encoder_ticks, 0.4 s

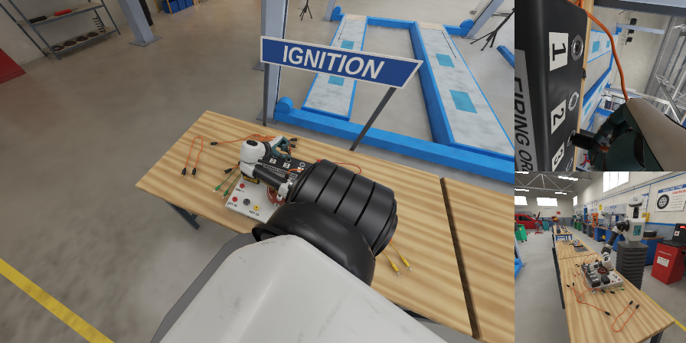R joints -4 29 88 -35 -104 33, 237 -562 130, -74 -43 -51, 50 -87 0, 0, tips 16 35 123, 17 57 125, 6 44 73, -10 40 65, -21 39 58. Torso joints 445. Base. Head -52 55. Camera 35 -62 736, 35 -45 -82, -79 -61 0
2001,2376,3051,1653,868,2421,0,16,35,123,17,57,125,6,44,73,-10,40,65,-21,39,58,445,0,0,2048,1453,2675

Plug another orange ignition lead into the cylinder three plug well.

2001,2376,3051,1654,868,2421,0,19,60,113,21,33,113,6,44,69,-10,40,60,-20,40,54,445,0,0,2048,1453,2675
